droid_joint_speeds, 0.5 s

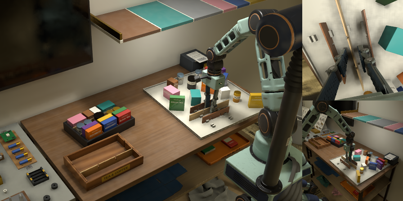R joints 25 31 12 110 -10 40 -95, 474 -122 49, -1 0 -100, 100 -4 -1, 28. Torso joints 252. Base. Camera -628 1072 1163, 66 -50 -56, -59 -81 3

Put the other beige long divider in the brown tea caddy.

[0.00, 0.01, 0.00, 0.00, 0.00, 0.00, 0.00, 1.00, 0.000, 0.000, 0.000, 0.000]
